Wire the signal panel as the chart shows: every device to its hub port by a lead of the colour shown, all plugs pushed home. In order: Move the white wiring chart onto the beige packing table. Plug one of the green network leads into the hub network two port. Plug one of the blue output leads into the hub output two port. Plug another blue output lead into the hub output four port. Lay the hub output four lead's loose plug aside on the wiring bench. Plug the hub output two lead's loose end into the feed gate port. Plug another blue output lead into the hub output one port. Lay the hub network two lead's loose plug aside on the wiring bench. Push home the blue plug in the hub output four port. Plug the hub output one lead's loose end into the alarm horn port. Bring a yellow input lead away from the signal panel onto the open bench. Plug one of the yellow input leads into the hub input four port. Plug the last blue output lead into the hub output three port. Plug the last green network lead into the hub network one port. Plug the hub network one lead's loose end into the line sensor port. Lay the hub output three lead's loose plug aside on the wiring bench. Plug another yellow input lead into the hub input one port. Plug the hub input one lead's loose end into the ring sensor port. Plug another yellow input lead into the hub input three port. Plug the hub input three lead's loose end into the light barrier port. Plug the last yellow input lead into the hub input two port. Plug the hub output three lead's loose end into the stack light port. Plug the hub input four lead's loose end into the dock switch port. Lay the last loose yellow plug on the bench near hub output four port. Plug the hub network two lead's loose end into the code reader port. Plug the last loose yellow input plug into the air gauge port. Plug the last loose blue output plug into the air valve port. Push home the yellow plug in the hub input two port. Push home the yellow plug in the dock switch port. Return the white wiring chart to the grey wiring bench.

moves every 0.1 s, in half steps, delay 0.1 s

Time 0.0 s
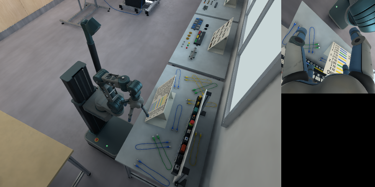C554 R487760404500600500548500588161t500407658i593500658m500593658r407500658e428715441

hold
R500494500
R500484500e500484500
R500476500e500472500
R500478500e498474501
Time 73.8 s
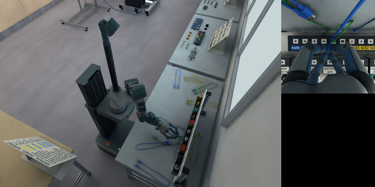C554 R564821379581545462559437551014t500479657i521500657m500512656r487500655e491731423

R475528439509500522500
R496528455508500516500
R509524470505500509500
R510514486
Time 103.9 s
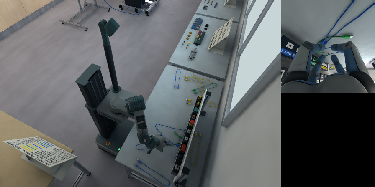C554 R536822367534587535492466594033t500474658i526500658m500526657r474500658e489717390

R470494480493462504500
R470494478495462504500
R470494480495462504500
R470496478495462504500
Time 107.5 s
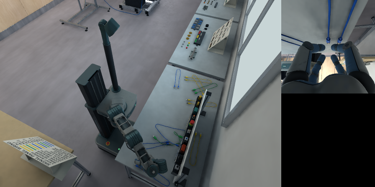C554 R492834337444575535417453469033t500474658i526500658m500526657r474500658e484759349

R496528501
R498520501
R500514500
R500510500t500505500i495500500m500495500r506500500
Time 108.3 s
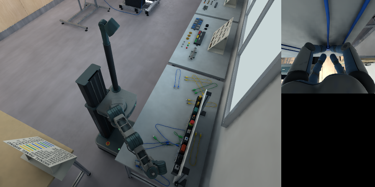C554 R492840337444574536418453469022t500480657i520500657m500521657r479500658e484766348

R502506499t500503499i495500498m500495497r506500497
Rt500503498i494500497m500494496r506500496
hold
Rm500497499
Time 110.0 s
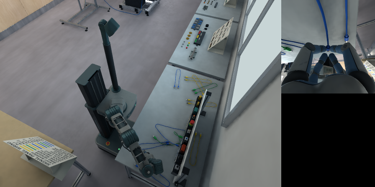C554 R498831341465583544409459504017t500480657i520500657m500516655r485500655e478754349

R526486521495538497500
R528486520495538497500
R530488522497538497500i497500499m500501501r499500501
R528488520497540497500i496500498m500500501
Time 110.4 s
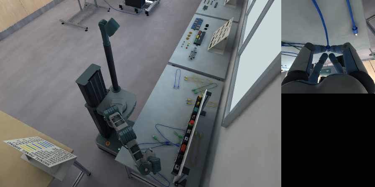C554 R504829346480585548413462531016t500481657i520500657m500516655r486500655e474749351

R530490522497540497500i495500498m500499500r501500500
R530490522497538499500t500503499i494500497m500498499r502500499
R532490521497538499500t500504498i493500497m500497498r503500498
R535490522497538499500r502500499e483472525
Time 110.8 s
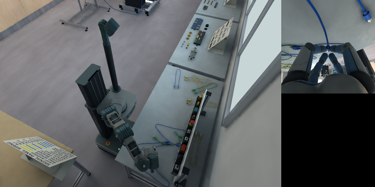C554 R511827350495586550425464555016t500481657i520500657m500515655r486500655e470744354

R533490523499538498500e485470524
R533492523499538498500
R535492522500540500500t500503500i494500498m500501501r499500501
R535492522500540500500t500503499m500500501r500500501
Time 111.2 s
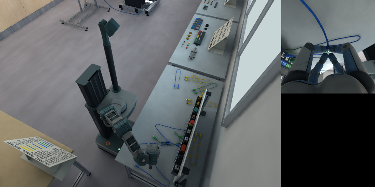C554 R519825355510587549444465575014t500481656i519500657m500514654r488500654e467738359

R535492522499538498500i493500497m500499500r501500500
R535492522501538497500t500504498
R532492521501538497500
R535494522501538497500
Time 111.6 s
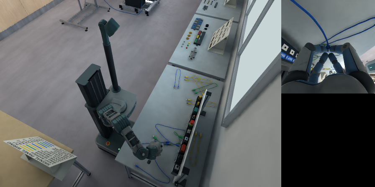C554 R527823360524586544467464588013t500481657i519500657m500513655r488500655e465733364

R535494522501538497500
R535494522503538497500
R535494522503538497500
R535494522503538497500
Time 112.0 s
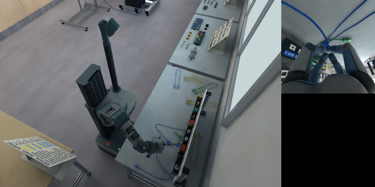C554 R535822364537585537493463593013t500481657i519500657m500513655r488500655e463729370

R535494522503538495500
R535494522502538493500
R533494523504538492500
R533496523504538492500
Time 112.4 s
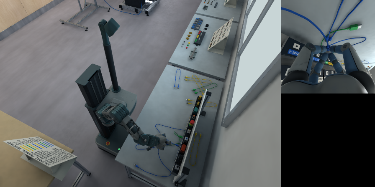C554 R543821369549583527517461590013t500481657i519500657m500513655r488500655e463725377

R535496522502538493500
R535496522501538491500
R533498523501536491500
R532498521501536489500e504494537
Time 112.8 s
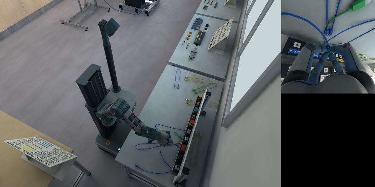C554 R551820373560579513540457581013t500481657i519500657m500513655r488500655e463721384

R533498523501536489500
R531498523500538487500
R533500523500538487500
R532502521497536486500
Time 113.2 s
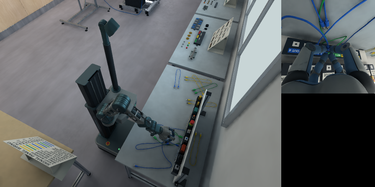C554 R558820377568574496556452568013t500481657i519500657m500513655r488500655e465720392

R530502522496536487500
R530504522495536485500
R530504522494534483500
R530506522492532482500
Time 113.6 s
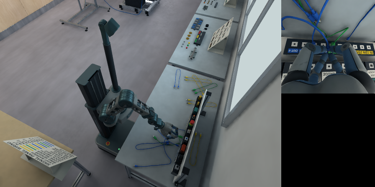C554 R564820381572566476566447553013t500481657i519500657m500513655r488500655e472721401

R533512518489522480500
R532518515489508480500e542550539
R520514508494502487500
hold
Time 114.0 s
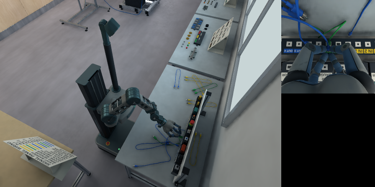C554 R571822384576554464565440548013t500481657i519500657m500513655r488500655e482728411

Ri495500498m500501500r499500500
Rt500502499i497500499m500502501r498500501
hold
hold
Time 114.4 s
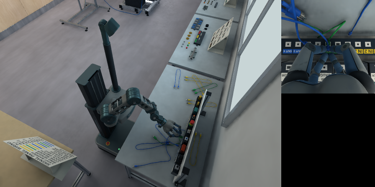C554 R571822384577553463564440548014t500481657i519500657m500514655r487500655e483730412

R505504496
R508508493r499500500
R506508494t500501500i498500499m500503501r497500501
R504506499499500496500t500497501i502500500m500507502r492500502
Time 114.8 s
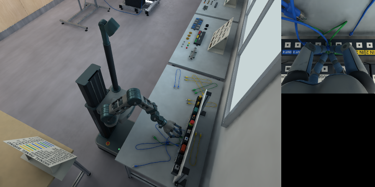C554 R572823383577553463564440548015t500481657i519500657m500515655r486500656e484730412

R500506500494500489500t500494501i505500501m500509502r490500502
R498506501491500480500i505500500m500508501
R496506501490500476500t500495500i505500501
R496504501488500477500t500498500i502500500r498500500
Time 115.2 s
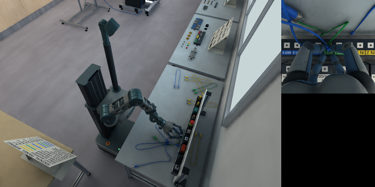C554 R573824383581543461558436551029t500475658i524500657m500524657r477500658e486735414

R498502501491498484500
Rt500501500
hold
Rt500506500i495500500m500496500r505500500
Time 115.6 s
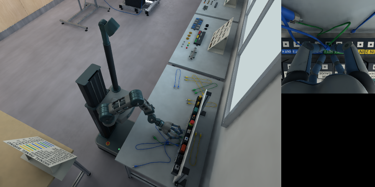C554 R572824383585534460552434554032t500474658i525500658m500525657r475500658e487742417

hold
Rt500506500i495500500m500496500r505500500
Rt500500499i500500499m500496501r505500500
Ri501500499m500496500
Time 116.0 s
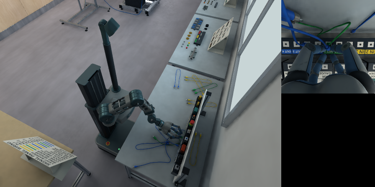C554 R572824383585534460552434554023t500479658i522500658m500521657r480500658e487742417

Rt500503499i497500499m500499500r501500499
Rt500506499i492500498m500497498r503500498
hold
hold
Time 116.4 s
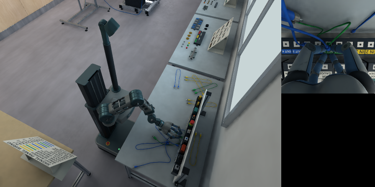C554 R572824383585534460552434554019t500481658i522500658m500518657r484500656e487742417

hold
hold
hold
R498500501
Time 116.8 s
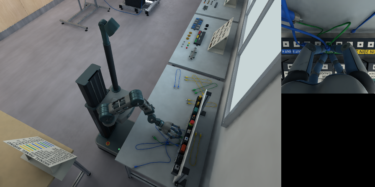C554 R572824383585534460552434554017t500481658i522500658m500517656r485500656e487742417

R495494504
R491486503
R478478490504500505500
R464476474505502509500
